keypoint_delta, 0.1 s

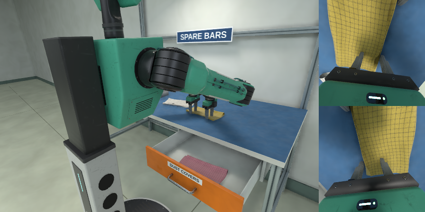R 322 516 1107, 2 100 3, 73 -3 68, 50. L 228 517 1212, 3 100 2, -73 3 -69, 50. Base. Camera 1332, -2 36 93, 100 5 0

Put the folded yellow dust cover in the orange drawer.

R500502500 L500502500 B500500500
